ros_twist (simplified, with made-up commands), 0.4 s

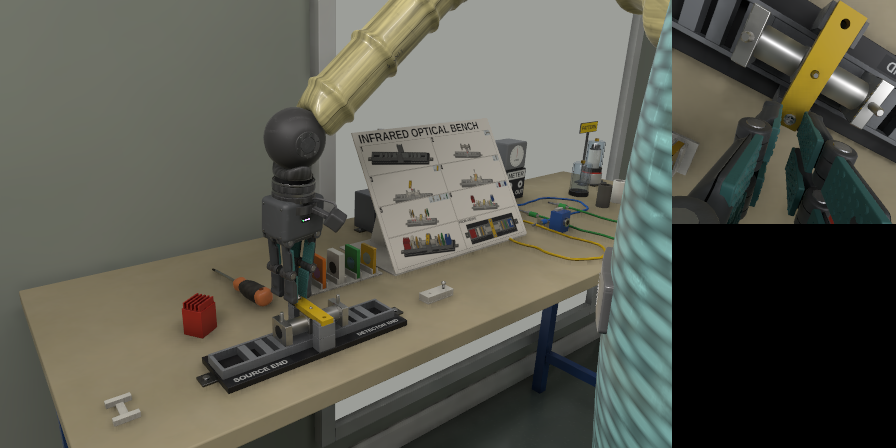R 616 -345 80, 7 -2 -100, 28 96 0, 16. Camera 213 299 433, 43 -85 -32, -89 -45 0

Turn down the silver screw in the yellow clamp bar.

twist: {linear: {x: 0.000, y: 0.011, z: -0.003}, angular: {x: 0.00, y: 0.00, z: 0.59}}
gripper: {position: 0.016}
